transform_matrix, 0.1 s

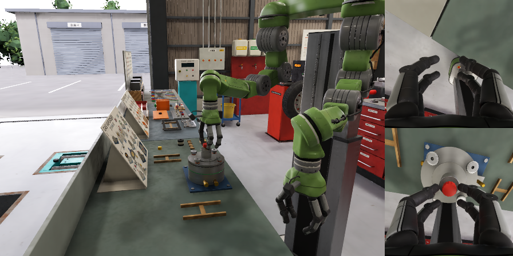R 476 -123 161, 0 0 -100, -14 -99 0, 34, tips 19 -25 147, 18 25 146, -18 25 146, -18 -25 146. L 514 355 100, -1 0 -100, 18 -98 0, 37, tips 19 27 146, 18 -26 147, -18 -26 147, -18 27 146. Base. Camera 1040 719 519, -48 -83 -28, -87 50 -1
right matrix: 0.989 -0.145 0.000 0.476 -0.145 -0.989 -0.003 -0.123 0.000 0.003 -1.000 0.161; gripper: 0.034; thumb: 0.019 -0.025 0.147; index: 0.018 0.025 0.146; middle: -0.018 0.025 0.146; ring: -0.018 -0.025 0.146
left matrix: 0.984 0.178 -0.005 0.514 0.178 -0.984 -0.003 0.355 -0.006 0.002 -1.000 0.100; gripper: 0.037; thumb: 0.019 0.027 0.146; index: 0.018 -0.026 0.147; middle: -0.018 -0.026 0.147; ring: -0.018 0.027 0.146
base: 0.000 0.000 0.000

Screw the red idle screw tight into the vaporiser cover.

right matrix: 0.935 0.354 0.000 0.477 0.354 -0.935 -0.002 -0.131 -0.001 0.002 -1.000 0.161
left matrix: 0.984 0.178 -0.006 0.514 0.178 -0.984 -0.002 0.354 -0.007 0.001 -1.000 0.100; gripper: 0.038; index: 0.018 -0.027 0.146; middle: -0.018 -0.027 0.146
